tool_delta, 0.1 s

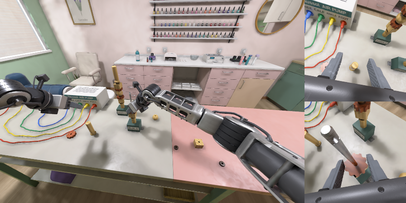R -111 363 437, -53 74 42, 62 0 79, 48. L -380 299 379, 4 74 67, 100 0 -6, 54. Base. Head 6 36. Camera 524, 0 58 81, 100 0 0

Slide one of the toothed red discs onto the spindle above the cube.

R498500502500500500517 L500500500 B500500500
